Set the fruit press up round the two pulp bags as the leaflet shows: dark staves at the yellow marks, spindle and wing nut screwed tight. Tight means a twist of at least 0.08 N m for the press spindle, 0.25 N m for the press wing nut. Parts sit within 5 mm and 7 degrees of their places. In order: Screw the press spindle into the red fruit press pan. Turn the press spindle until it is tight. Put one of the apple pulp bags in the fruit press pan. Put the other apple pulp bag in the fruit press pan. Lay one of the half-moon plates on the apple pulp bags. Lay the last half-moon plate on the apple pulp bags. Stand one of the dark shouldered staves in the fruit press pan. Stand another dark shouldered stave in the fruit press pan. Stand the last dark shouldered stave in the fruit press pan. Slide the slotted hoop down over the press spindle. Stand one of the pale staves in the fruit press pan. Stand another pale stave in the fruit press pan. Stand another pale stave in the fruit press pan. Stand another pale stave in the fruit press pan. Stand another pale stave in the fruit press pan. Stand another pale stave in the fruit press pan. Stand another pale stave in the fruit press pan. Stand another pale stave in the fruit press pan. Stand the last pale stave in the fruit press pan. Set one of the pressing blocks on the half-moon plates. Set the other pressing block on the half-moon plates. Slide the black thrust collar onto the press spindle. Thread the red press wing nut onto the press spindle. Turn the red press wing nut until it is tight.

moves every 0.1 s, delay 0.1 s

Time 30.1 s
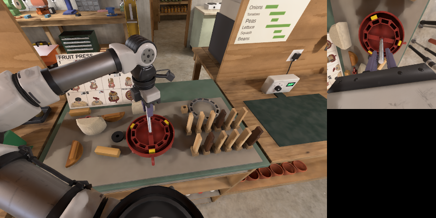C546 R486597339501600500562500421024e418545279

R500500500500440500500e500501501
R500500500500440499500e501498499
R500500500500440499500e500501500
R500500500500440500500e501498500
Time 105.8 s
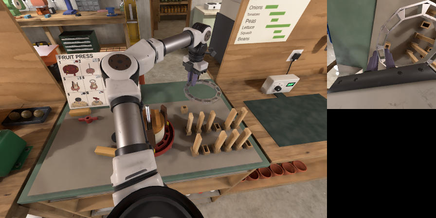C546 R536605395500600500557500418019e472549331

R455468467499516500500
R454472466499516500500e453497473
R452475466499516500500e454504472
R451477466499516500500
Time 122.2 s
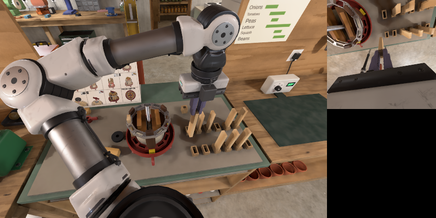C546 R522577323501600500598499520011e438542307

R444473505499481501500
R440481505500479501500
R438486505500479501500e472497447
R436491505500481501500e476499448
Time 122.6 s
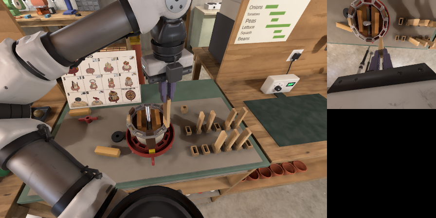C546 R499567326501600500589499545011e425541290

R438496504500485501500e481499450
R446505504500491500500e486502456
R457512504e489507468
R474516502e494504479
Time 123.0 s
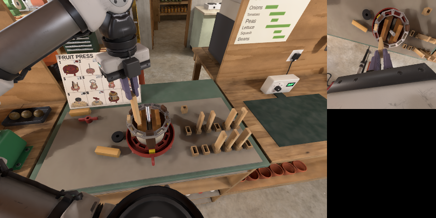C546 R475566328501600500579499561011e417541269

R490515501e499495484
R498510500e501493490
hold
hold
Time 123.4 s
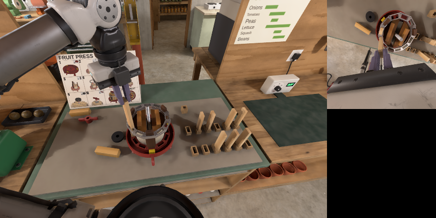C546 R471572328501600500579499561011e415541262

hold
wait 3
R500503500
R500507500499500500500
R500511500
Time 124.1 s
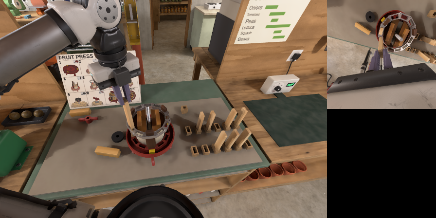C546 R471572328501600500579499561011e415542262

R500515500
R499527500
R499538500
R499544500
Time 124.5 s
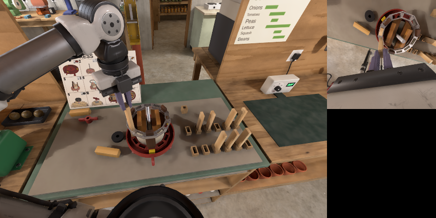C546 R471577328501600499580500561011e414545262

R499543500
R499534500
R500524500
R500518500
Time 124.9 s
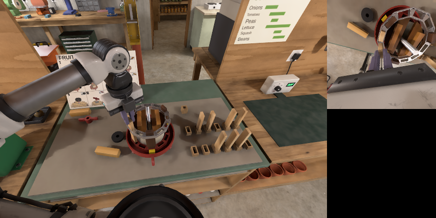C546 R471595328501600499580500561011e411552261

R500514500500499500500
R500508500
hold
hold
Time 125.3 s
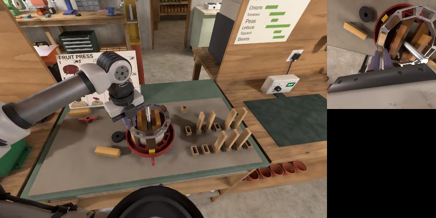C546 R471602328501600499579499561011e411555261

R500501500500500500510
R500501500500500500509
hold
hold
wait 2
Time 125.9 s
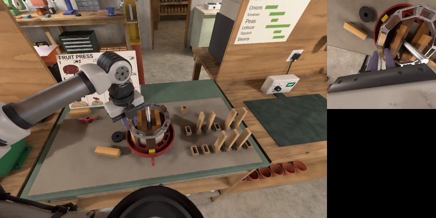C546 R471602328501600500579499561020e410555261

R500497500
R500491500e500500501
R503477501
R509459503
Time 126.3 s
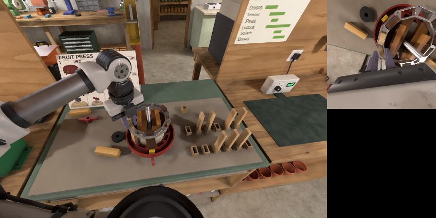C546 R471600328501600500579499561020e411554261

R522454507500502500508
R539461513500506500500
R553477518500511500500
R562493521500515500500
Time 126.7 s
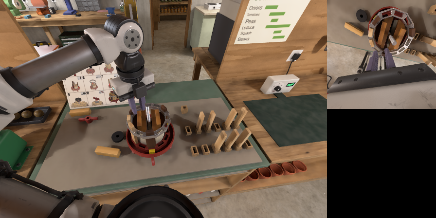C546 R479584331501600500581499558020e416544270

R565505521500519500500
R566511522500520500500e536497561
R566515522500520500500e539507563
R565518522501519499500e542520564
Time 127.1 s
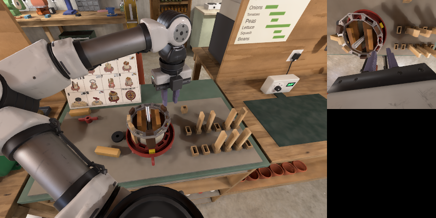C546 R506584339500600499593500536028e429539294

R564523522501516499500e544521557
R561529521501511499500e547516547
R552536518e541514536
R538544514
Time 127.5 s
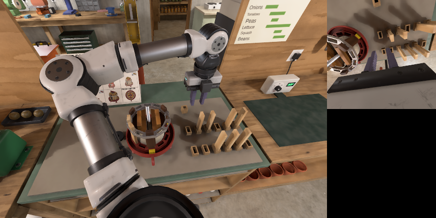C546 R532593348500600499599500514028e448545317

R521544509
R508537504
R501526501500500500500
R500517500
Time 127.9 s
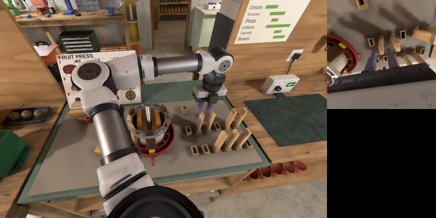C546 R543611351500600499599500513028e457552325

R500510500500500500472
hold
hold
hold
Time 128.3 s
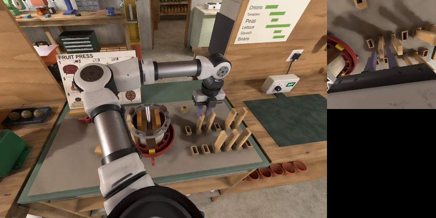C546 R543615351500600499599500513028e457554326

hold
hold
hold
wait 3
R500485500
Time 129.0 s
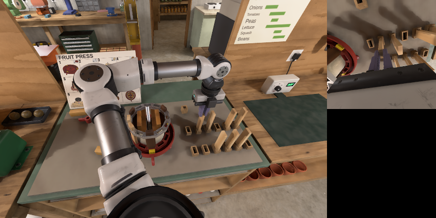C546 R543615351500600499599500513011e456554326

R500468500
R497453501
R493446502500501500500
R486444505500502500500
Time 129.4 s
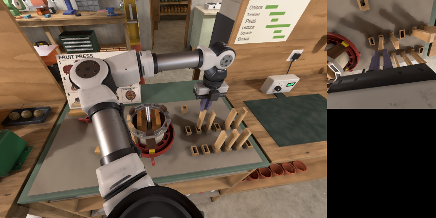C546 R543603352500600499599500513011e457549324

R478446509500504500500e492484488
R469452511500510500500e487491488
R461459513500517500500
R454466512500525500500
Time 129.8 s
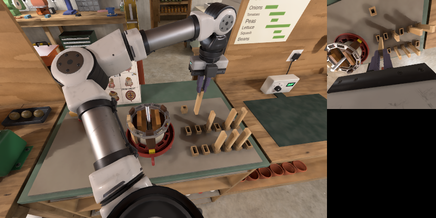C546 R534581355501600499600499506011e453542319

R449473511500531501500
R446480508500534501500e474504481
R444485505500535501500e473499475
R443488500500536501500e472494469
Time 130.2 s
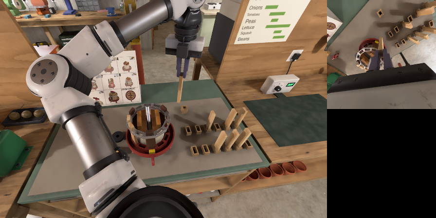C546 R514569360501600499594499465011e444543313

R444491496500535501500e472498469
R444495492500528500500e472497465
R446500489500519500500e472500463
R453507487500510501500e476497462
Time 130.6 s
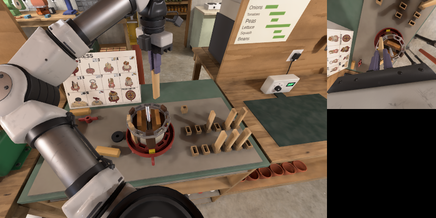C546 R490565359501600500567500426011e432541299

R464513489e481499468
R479516493e488503481
R491514497e493506492
R498509500
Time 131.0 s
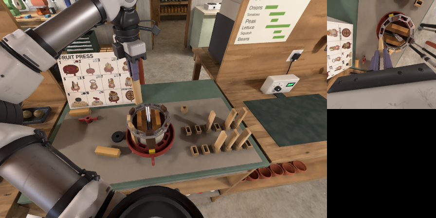C546 R475570354500600500561500420011e423542287

hold
hold
hold
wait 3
R500503499499500499500
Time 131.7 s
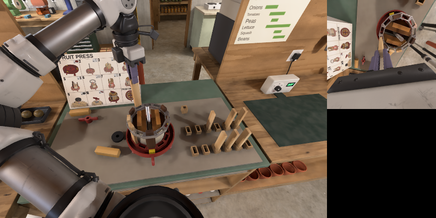C546 R474572354500600500561500420011e423543286

R501507499
R500511500
R500516501
R500527501
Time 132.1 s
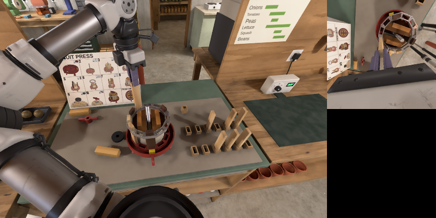C546 R474574354501600499561499420011e422544286

R500538500
R499544500
R499543500
R500535500
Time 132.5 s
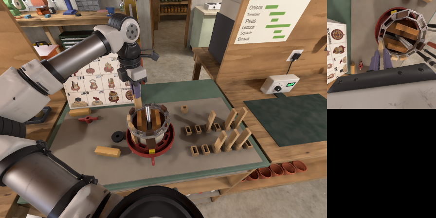C546 R474591354501600499561499420011e419551286

R500525500
R500517500
R500514500
R500508500
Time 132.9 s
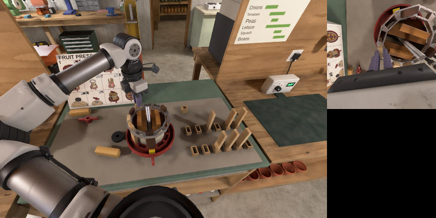C546 R474601354501600499560499420011e417557286

hold
hold
R500501500500499500510
R500501500499499500509
hold
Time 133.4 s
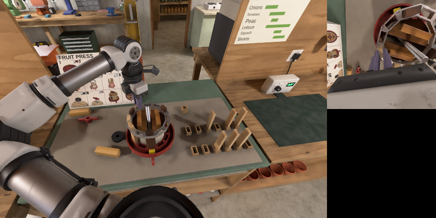C546 R474602354501600499561499421011e417558286

hold
R500497500
R500491500
R506484500
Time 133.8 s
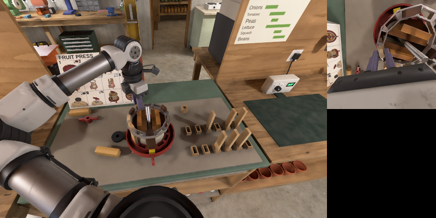C546 R474602354501600498561498421020e417557286

R516476500
R533476500501494500508
R551484500501485500500
R563494500500476500500
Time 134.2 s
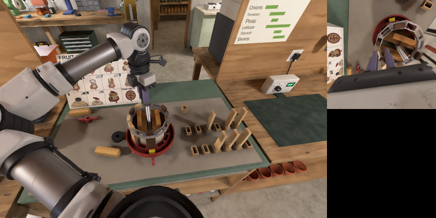C546 R481594354501600499564499423020e421552289

R567500500500468500500
R568504500500464500500e535488538
R568506499500463500500e537498541
R568508500500464500500e541507544
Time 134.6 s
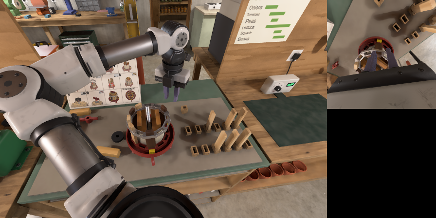C546 R512593354500600499592499462028e434543303

R568508500501464500500e545503539
R568511499501470499500e547509538
R566515499501480499500e549511535
R557522500500489499500e545511528
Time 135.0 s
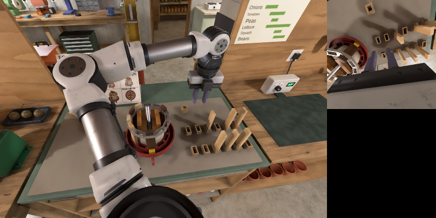C546 R540597353500600499600500507028e452545320

R543529501e534512520
R526531501
R510529501
R501523500
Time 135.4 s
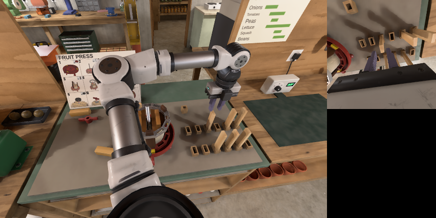C546 R556609353500600499599500513028e468551330

R499515500
R500509501500500500472
hold
hold
